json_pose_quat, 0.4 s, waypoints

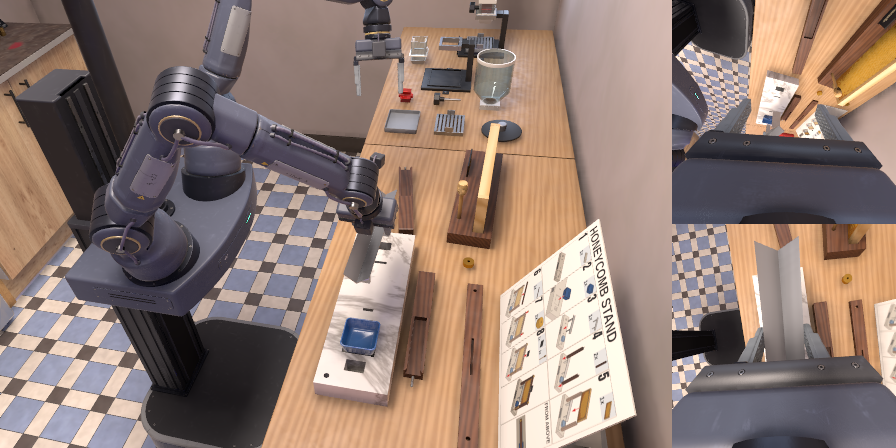R 505 -15 226, 2 47 -88, 100 -6 -1, 52. L 451 372 339, 11 -44 -89, 97 23 0, 93. Base. Camera 671 -834 981, -22 72 -66, 97 23 -6
{"right": {"position": [0.505, -0.015, 0.226], "rotation": [0.169, -0.706, -0.665, -0.175], "gripper": 0.052}, "left": {"position": [0.451, 0.372, 0.339], "rotation": [0.181, 0.602, 0.764, -0.143], "gripper": 0.093}, "base": [0.000, 0.000, 0.000]}

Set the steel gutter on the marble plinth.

{"right": {"position": [0.503, -0.015, 0.156], "rotation": [0.175, -0.686, -0.686, -0.170], "gripper": 0.048}}
